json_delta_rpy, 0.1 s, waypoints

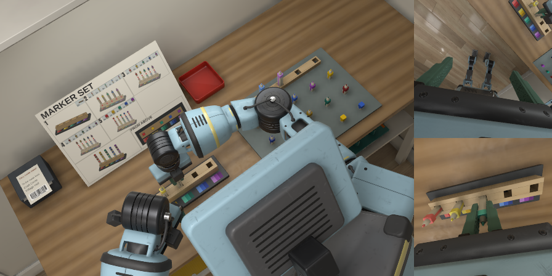R 595 -186 94, 0 0 -100, -50 -87 0, 14. L 423 54 423, 0 0 -100, 0 -100 0, 110. Base. Camera 92 228 1481, 30 -36 -88, -89 -43 -13

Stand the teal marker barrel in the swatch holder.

{"right": {"position": {"x": 0.0, "y": 0.0, "z": -4.0}, "rotation": {"roll": -0.2, "pitch": -0.5, "yaw": 0.0}, "grip": 0.00}, "base": {"forward": 0.2, "left": 0.0, "turn_left": 0.0}}
